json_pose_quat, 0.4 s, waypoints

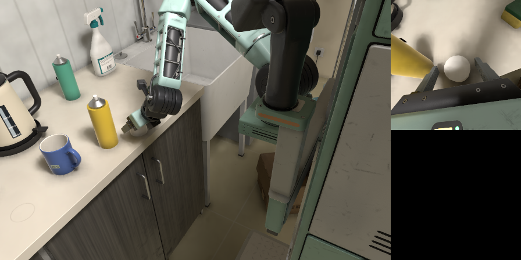R 649 17 919, 71 -14 -69, -19 -98 0, 86. Camera 48 571 1510, 43 -65 -63, -85 -52 -5
{"arm": {"position": [0.649, 0.017, 0.919], "rotation": [0.038, 0.914, -0.088, 0.395], "gripper": 0.086}}

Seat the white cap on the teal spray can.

{"arm": {"position": [0.655, 0.016, 0.902], "rotation": [0.038, 0.914, -0.087, 0.395]}}
